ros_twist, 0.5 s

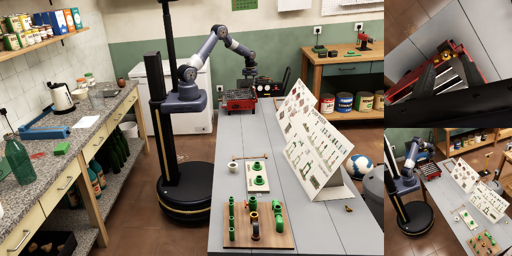R 498 329 154, 0 0 -100, 96 -30 0, 45. Base. Camera 406 -1937 914, -16 88 -44, 99 13 -10

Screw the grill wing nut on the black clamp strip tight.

twist: {linear: {x: -0.073, y: 0.052, z: 0.002}, angular: {x: 0.00, y: 0.00, z: 0.00}}
gripper: {position: 0.045}
cmd_vel: {linear: {x: 0.000, y: 0.000}, angular: {z: 0.000}}
